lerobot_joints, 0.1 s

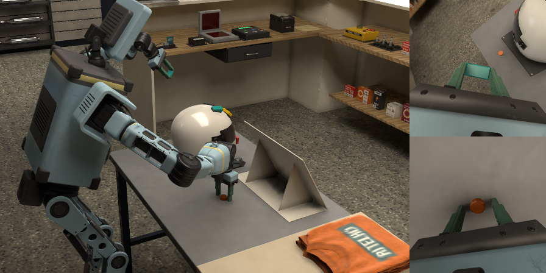R joints 72 48 -65 89 -116 83 20, 501 -320 17, -1 0 -100, 29 -96 0, 56. L joints 106 65 -62 118 -110 83 0, 540 316 367, 61 -6 -79, -62 -65 -43, 47. Torso joints 437. Base. Camera -420 -1909 1139, 42 80 -42, 89 -46 0
{"right_j1.pos": 71.7, "right_j2.pos": 48.0, "right_j3.pos": -65.2, "right_j4.pos": 89.1, "right_j5.pos": -116.1, "right_j6.pos": 82.5, "right_j7.pos": 20.0, "right_grip.pos": 51, "left_j1.pos": 105.5, "left_j2.pos": 65.1, "left_j3.pos": -62.5, "left_j4.pos": 118.5, "left_j5.pos": -110.4, "left_j6.pos": 83.2, "left_j7.pos": 0.4, "left_grip.pos": 43, "t1.pos": 437.4, "forward.pos": 0.0, "left.pos": 0.0, "turn_left.pos": 0.0}

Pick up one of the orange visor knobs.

{"right_j1.pos": 71.5, "right_j2.pos": 47.8, "right_j3.pos": -65.3, "right_j4.pos": 88.9, "right_j5.pos": -116.4, "right_j6.pos": 82.2, "right_j7.pos": 20.0, "right_grip.pos": 51, "left_j1.pos": 105.5, "left_j2.pos": 65.1, "left_j3.pos": -62.5, "left_j4.pos": 118.5, "left_j5.pos": -110.4, "left_j6.pos": 83.2, "left_j7.pos": 0.4, "left_grip.pos": 30, "t1.pos": 437.4, "forward.pos": 0.0, "left.pos": 0.0, "turn_left.pos": 0.0}
